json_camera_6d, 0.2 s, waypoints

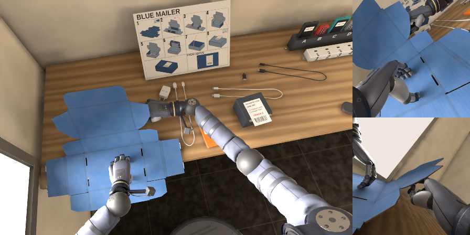R -152 11 996, -78 36 51, -61 -28 -74, 0, tips 33 78 95, 28 109 122, 5 40 64, -10 38 59, -22 38 55. L -189 208 971, -4 21 98, 18 96 -20, 52, tips 15 -12 124, 21 -78 125, 4 -79 125, -12 -81 122, -27 -83 109. Base. Camera 1777, -1 -45 -89
{"right": {"position": [-0.152, 0.011, 0.996], "rotation": [0.126, 0.887, -0.444, -0.611, -0.283, -0.740], "gripper": 0.000, "thumb": [0.033, 0.078, 0.095], "index": [0.028, 0.109, 0.122], "middle": [0.005, 0.040, 0.064], "ring": [-0.010, 0.038, 0.059], "little": [-0.022, 0.038, 0.055]}, "left": {"position": [-0.189, 0.208, 0.971], "rotation": [0.982, -0.172, 0.076, 0.184, 0.962, -0.202], "gripper": 0.052, "thumb": [0.015, -0.012, 0.124], "index": [0.021, -0.078, 0.125], "middle": [0.004, -0.079, 0.125], "ring": [-0.012, -0.081, 0.122], "little": [-0.027, -0.083, 0.109]}, "base": [0.000, 0.000, 0.000]}

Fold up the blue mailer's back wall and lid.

{"right": {"position": [-0.151, 0.016, 0.999], "rotation": [0.148, 0.883, -0.445, -0.641, -0.256, -0.723], "gripper": 0.000, "thumb": [0.033, 0.078, 0.095], "index": [0.029, 0.109, 0.121], "middle": [0.005, 0.040, 0.064], "ring": [-0.010, 0.038, 0.059], "little": [-0.021, 0.037, 0.055]}, "left": {"position": [-0.190, 0.211, 0.980], "rotation": [0.984, -0.165, 0.073, 0.180, 0.874, -0.452], "gripper": 0.053, "thumb": [0.015, -0.013, 0.125], "index": [0.022, -0.083, 0.126], "middle": [0.004, -0.081, 0.126], "ring": [-0.012, -0.081, 0.122], "little": [-0.028, -0.084, 0.109]}, "base": [0.000, 0.000, 0.001]}
